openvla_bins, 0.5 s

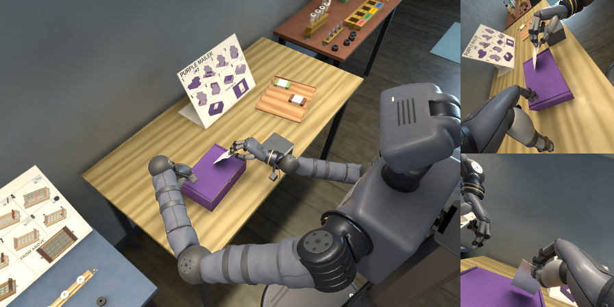R 10 0 1273, -82 19 54, -43 -82 -37, 0, tips 15 42 123, 23 53 125, 7 53 125, -10 43 56, -22 42 50. L -170 127 1175, -6 75 66, -36 61 -71, 90, tips 15 6 124, 23 -99 126, 6 -99 125, -10 -40 66, -21 -39 60. Base. Camera 1161, 0 -63 -78

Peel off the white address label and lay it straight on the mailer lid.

83 150 134 148 127 128 0 129 126 129 129 129 129 128 128 128 128 128 128 128 128 128 116 121 137 128 124 123 237 128 128 128 128 128 128 128 128 128 128 128 128 128 128 128 128 128 128
